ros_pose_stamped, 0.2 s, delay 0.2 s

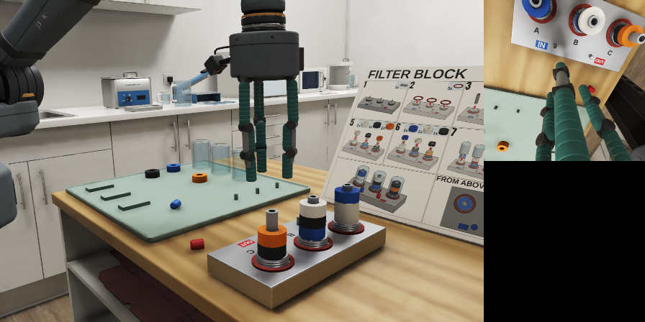R 463 -256 119, 1 -1 -100, -50 -86 1, 48. Base. Camera 39 -688 267, 64 74 -22, 75 -66 -2
pose: {position: {x: 0.4634, y: -0.2561, z: 0.1186}, orientation: {x: 0.966, y: -0.260, z: 0.005, w: 0.005}}
gripper: {position: 0.0483}
base: {forward: 0.0000, left: 0.0000, turn_left: 0.000}

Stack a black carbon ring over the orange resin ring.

pose: {position: {x: 0.4742, y: -0.1588, z: 0.1119}, orientation: {x: 0.966, y: -0.260, z: 0.003, w: 0.003}}
